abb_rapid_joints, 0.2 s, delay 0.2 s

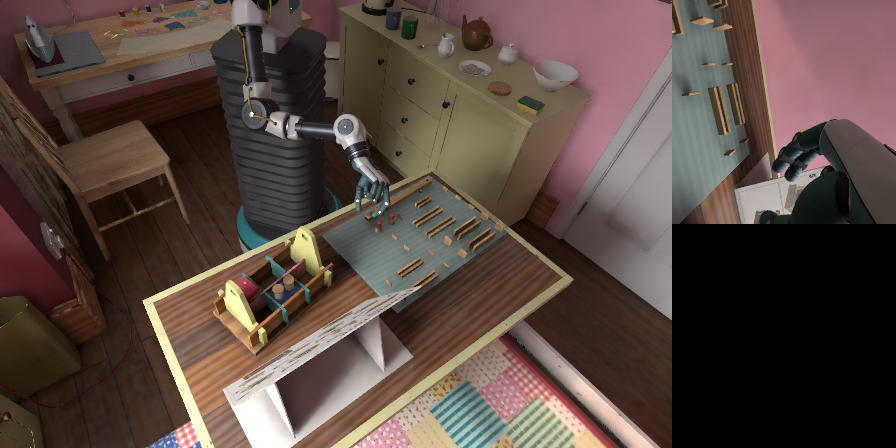R joints 11 30 88 -13 -60 6, 489 -547 175, -2 -63 -78, 98 -17 10, 36, tips 15 21 125, 24 72 126, 6 72 125, -10 40 66, -22 39 60. Torso joints 410. Base. Camera 624 -1317 966, -19 65 -74, 95 31 3
MoveAbsJ [10.6,30.5,87.9,-12.7,-60.4,6.0], vmax, fine, tool0;
g_MoveTo 36.0;
Set_thumb [15.1,21.0,124.9];
Set_index [23.8,72.2,126.0];
Set_middle [6.2,71.7,125.5];
Set_ring [-9.7,40.0,65.6];
Set_little [-21.5,39.1,59.5];
Set_torso [410.3];
Set_base [0.0,0.0,0.0];

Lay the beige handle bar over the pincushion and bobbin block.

MoveAbsJ [11.4,24.9,88.7,-8.4,-65.9,17.3], vmax, fine, tool0;
g_MoveTo 14.0;
Set_thumb [15.5,31.9,122.2];
Set_index [22.9,65.3,124.4];
Set_middle [6.2,66.1,123.9];
Set_ring [-9.7,40.0,64.6];
Set_little [-21.4,39.1,58.6];
Set_base [0.1,-0.1,0.0];
